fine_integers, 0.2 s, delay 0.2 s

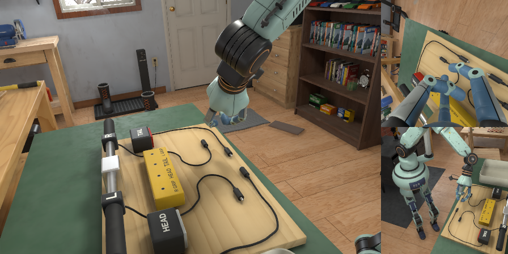R 541 116 133, 31 -53 -79, -36 71 -61, 27, tips 0 29 103, 15 9 147, -15 9 147. Base. Camera 383 753 440, 32 -84 -45, -95 -31 -8
54088,11577,13301,-6711,27329,-9192,2687,0,2879,10260,1523,902,14656,-1529,912,14658,0,0,0

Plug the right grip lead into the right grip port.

56714,11331,7652,-7801,25991,-10689,2650,0,2832,10214,1587,912,14733,-1587,912,14733,-1,15,0
